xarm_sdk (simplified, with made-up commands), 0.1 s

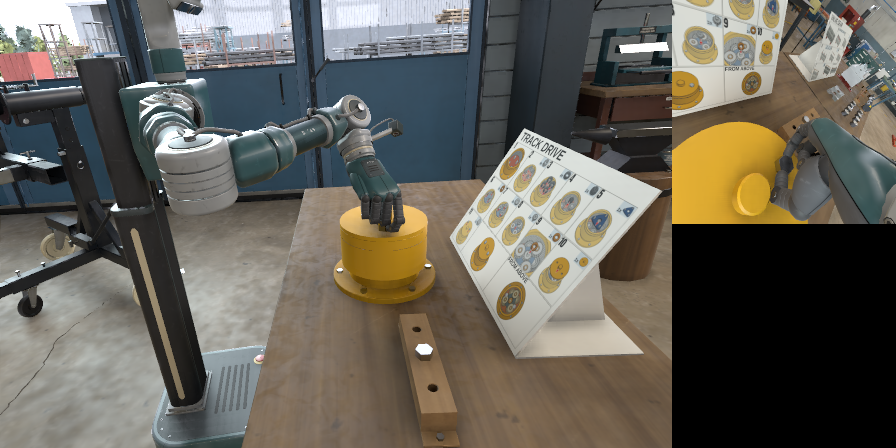R 468 -377 132, -1 0 -100, 32 -95 0, 9, tips 17 30 107, 18 64 108, 6 45 62, -9 43 56, -22 42 51. Base. Camera 305 -1056 453, 10 91 -40, 99 -13 -6
arm.set_servo_cartesian([467.9, -377.1, 131.6, 179.9, 0.4, 18.5])
arm.set_gripper_position(82)
arm.move_thumb(17.0, 30.0, 106.6)
arm.move_index(18.2, 63.8, 108.5)
arm.move_middle(6.3, 44.9, 62.5)
arm.move_ring(-9.4, 42.6, 56.1)
arm.move_little(-21.9, 41.7, 51.1)
base.move(0.0, 0.0, 0.0)

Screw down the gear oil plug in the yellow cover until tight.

arm.set_servo_cartesian([469.7, -376.6, 129.6, 180.0, 0.4, 18.6])
arm.set_gripper_position(113)
arm.move_thumb(18.1, 27.0, 106.7)
arm.move_index(18.2, 65.8, 108.4)
arm.move_middle(6.3, 44.4, 62.8)
arm.move_ring(-9.6, 42.9, 56.0)
arm.move_little(-21.3, 40.9, 51.6)
base.move(0.1, 0.1, 0.0)
